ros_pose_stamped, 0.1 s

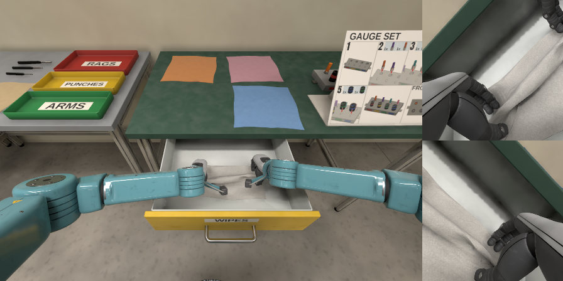R 515 -169 712, 1 0 -100, 100 2 1, 44, tips 15 18 124, 21 77 126, 4 76 125. L 494 35 712, 2 0 -100, -100 1 -2, 28, tips 15 -25 124, 21 -68 126, 4 -69 125. Base. Head 0 49. Camera 166 0 1310, 66 0 -75, 0 -100 0
right_pose: {position: {x: 0.5152, y: -0.1685, z: 0.7120}, orientation: {x: 0.700, y: 0.715, z: 0.005, w: 0.003}}
right_gripper: {position: 0.0435}
right_thumb: {thumb_x: 0.0149, thumb_y: 0.0176, thumb_z: 0.1242}
right_index: {index_x: 0.0208, index_y: 0.0765, index_z: 0.1256}
right_middle: {middle_x: 0.0036, middle_y: 0.0757, middle_z: 0.1251}
left_pose: {position: {x: 0.4944, y: 0.0349, z: 0.7116}, orientation: {x: -0.704, y: 0.711, z: -0.006, w: 0.006}}
left_gripper: {position: 0.0280}
left_thumb: {thumb_x: 0.0151, thumb_y: -0.0252, thumb_z: 0.1240}
left_index: {index_x: 0.0207, index_y: -0.0678, index_z: 0.1256}
left_middle: {middle_x: 0.0041, middle_y: -0.0687, middle_z: 0.1251}
base: {forward: 0.0000, left: 0.0000, turn_left: 0.000}
head: {pan: 0.001, tilt: 0.851}

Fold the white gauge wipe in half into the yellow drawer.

right_pose: {position: {x: 0.5173, y: -0.1645, z: 0.7221}, orientation: {x: 0.700, y: 0.714, z: 0.006, w: 0.003}}
right_gripper: {position: 0.0374}
right_thumb: {thumb_x: 0.0154, thumb_y: 0.0221, thumb_z: 0.1242}
right_index: {index_x: 0.0208, index_y: 0.0730, index_z: 0.1256}
right_middle: {middle_x: 0.0046, middle_y: 0.0733, middle_z: 0.1251}
left_pose: {position: {x: 0.4942, y: 0.0349, z: 0.7109}, orientation: {x: -0.704, y: 0.711, z: -0.005, w: 0.006}}
left_gripper: {position: 0.0295}
left_thumb: {thumb_x: 0.0152, thumb_y: -0.0238, thumb_z: 0.1243}
left_index: {index_x: 0.0207, index_y: -0.0684, index_z: 0.1257}
left_middle: {middle_x: 0.0042, middle_y: -0.0687, middle_z: 0.1251}
